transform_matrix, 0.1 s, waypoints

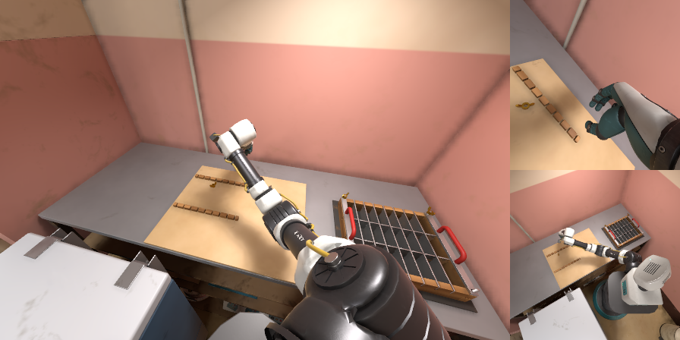R 563 -493 145, 0 -1 -100, 76 -65 1, 29, tips 15 25 124, 24 69 126, 6 69 126, -10 40 66, -21 39 60. Base. Head -45 38. Camera 67 -67 630, 53 -56 -64, -71 -70 2
matrix: 0.654 0.756 0.003 0.563 0.756 -0.654 -0.010 -0.493 -0.006 0.009 -1.000 0.145; gripper: 0.029; thumb: 0.015 0.025 0.124; index: 0.024 0.069 0.126; middle: 0.006 0.069 0.126; ring: -0.010 0.040 0.066; little: -0.021 0.039 0.060
base: 0.000 0.000 0.000
head: -0.794 0.665

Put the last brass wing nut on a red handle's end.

matrix: 0.389 0.921 0.006 0.586 0.921 -0.389 -0.003 -0.459 0.000 0.007 -1.000 0.145; thumb: 0.015 0.025 0.125; little: -0.021 0.039 0.059
head: -0.787 0.668
